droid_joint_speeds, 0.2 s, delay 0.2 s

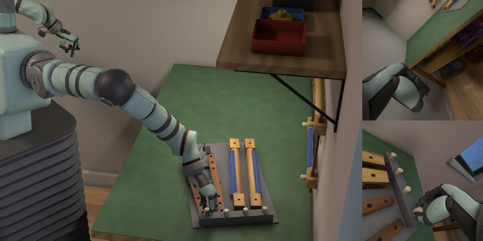R joints 2 110 -48 99 75 -59 143, 250 -685 60, 0 0 -100, -13 -99 0, 8, tips 13 28 104, 19 49 105, 6 50 105. L joints 54 102 -65 133 83 -37 32, 392 289 158, 0 0 -100, -83 56 0, 0, tips 18 -37 68, 15 -39 104, 5 -37 63. Torso joints 261. Base. Camera -552 -1535 1084, 54 65 -53, 76 -64 -1

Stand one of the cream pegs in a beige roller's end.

[0.17, 0.01, 0.21, 0.16, 0.05, -0.28, -0.15, 1.00, -0.004, 0.009, 0.003, 0.003, -0.005, 0.003, -0.004, -0.013, -0.007, 0.00, -0.01, 0.00, 0.00, 0.00, -0.01, 0.01, 1.00, 0.000, 0.000, 0.000, 0.000, 0.000, 0.000, 0.000, 0.000, 0.000, 0.000, 0.000, 0.000, 0.00]
